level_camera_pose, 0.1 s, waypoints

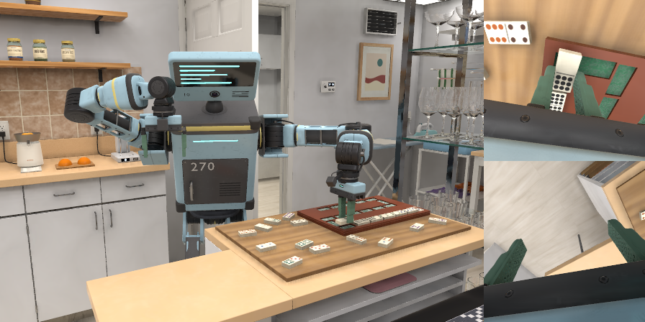R -249 208 1252, 0 100 0, 99 0 11, 110. L 330 412 1204, 0 100 0, -46 0 89, 26. Base. Camera 470, 0 18 98, 100 1 0
R438552563500600500599500511110 L583603551500600500454500589026 B500500500

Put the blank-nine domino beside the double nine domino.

L583604551500600500451500587015
